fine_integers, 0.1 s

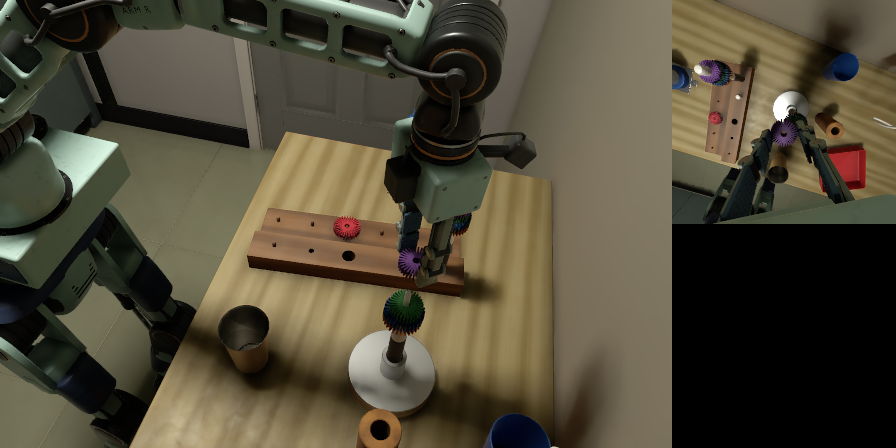R 655 4 297, 0 1 -100, 61 -79 0, 43. Base. Camera 663 -387 808, -18 61 -77, 96 30 1
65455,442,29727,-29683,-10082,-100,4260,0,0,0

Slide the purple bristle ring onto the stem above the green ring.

65505,-999,29527,-29682,-10081,-102,3703,-15,-8,0
